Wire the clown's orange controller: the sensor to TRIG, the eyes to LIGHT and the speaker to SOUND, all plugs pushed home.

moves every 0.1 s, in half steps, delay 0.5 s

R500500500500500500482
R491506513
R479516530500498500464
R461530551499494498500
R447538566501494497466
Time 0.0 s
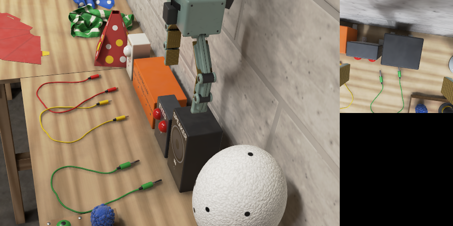C538 R522657474500600500531500405176e444503417

R439544576502494499500
R440546578502494499477
R438546579502492499500
R437544580502492499474
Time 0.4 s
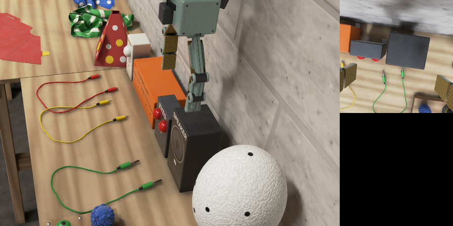C538 R519659478500600500532500405149e444504419

R438546579503492501500
R439546580503494501473
R440546578504494500500
R438548579504492500473
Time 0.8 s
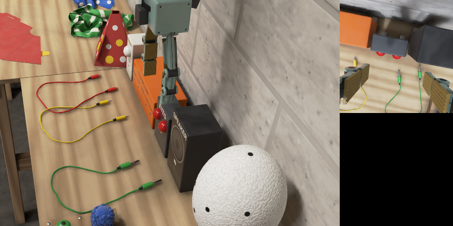C538 R506669494501600500536499407107e439508430

R439550576504492500500
R442552577503494498474
R442556574502494499500
R444562573503494501500
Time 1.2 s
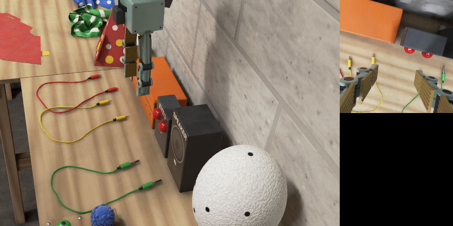C538 R492679512502600499541499409072e434515443

R450570564504496500500
R457574555
R469568541504498500500
R481558526
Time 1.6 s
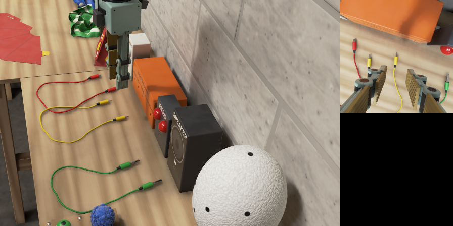C538 R479690528503600500546499411036e428523456

R491536513
hold
hold
hold
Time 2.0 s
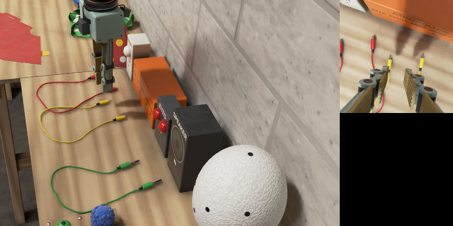C538 R468705542503600500548498412034e424535469

R502504499
R500520500
R500538500500500500490
R500548500
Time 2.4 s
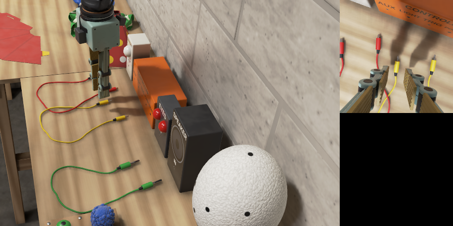C538 R467712544504600501549499413034e424541473

R500544500
R500534500
R500524500
R500510500
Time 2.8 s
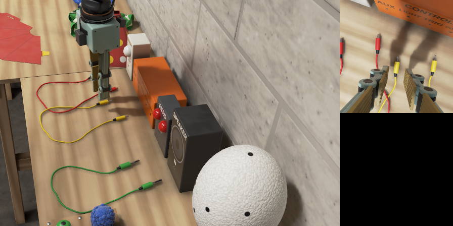C538 R467714544503600502549500413034e424542474

R500508500500500500476
hold
hold
hold
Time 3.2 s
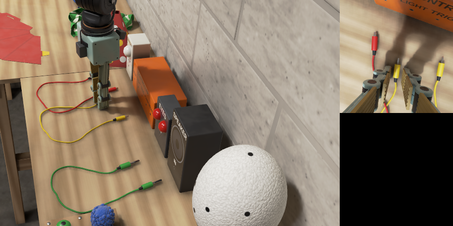C538 R467723544503600501549500413024e426548477

hold
hold
R506486499500504500500
R515466498500508500500
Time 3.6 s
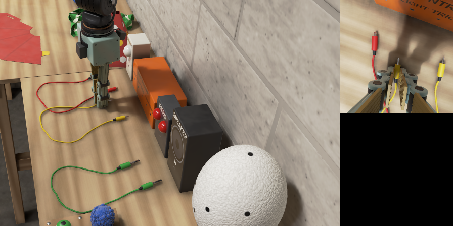C538 R467723545503600501549500413010e426549477

R538454488500514500500
R560462483500520500500
R575482488499522503500
R574494501498520501500
R559502508499512498500
R539502509501504497500
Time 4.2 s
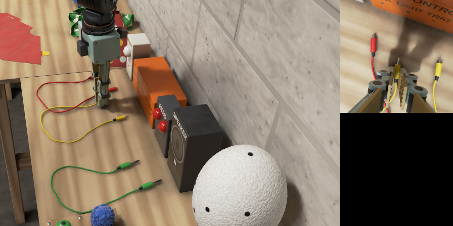C538 R468720544503600502546500411010e426547475

R518500505
R504502502
hold
hold
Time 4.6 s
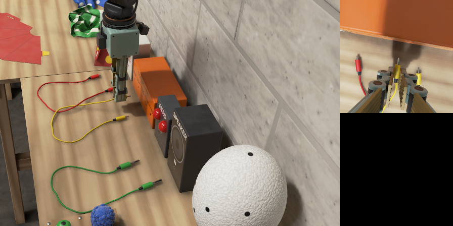C538 R483715542502600501532500405010e434548471

R504498502500502500500
R507498503
R507498503
R508500502
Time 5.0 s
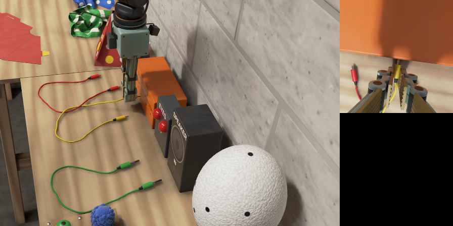C538 R488715543503600501530500405010e437550471

R512500504502500499500
R515502505
R518500505502500496500
R518500505
